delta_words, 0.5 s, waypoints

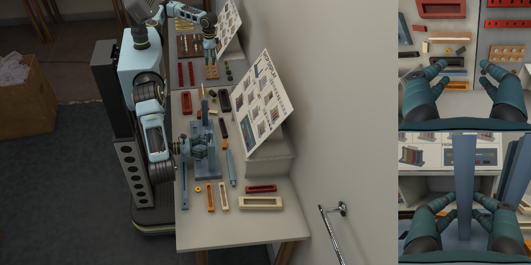R 4 1064 906, 100 1 9, 9 -1 -100, 25, tips 19 -21 130, 19 20 130, -19 20 130, -19 -20 130. L 21 938 1423, -1 100 0, -8 0 100, 55, tips 19 34 131, 19 -37 131, -19 -37 131, -19 37 131. Base. Camera 1180, -3 73 68, 100 4 0

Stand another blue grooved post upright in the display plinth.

R right 0 open 11t500495501i500506501m500506501r500494501 L right 0 tipaway 0 close 26t500485498i500519497m500519497r500481497 B500500500
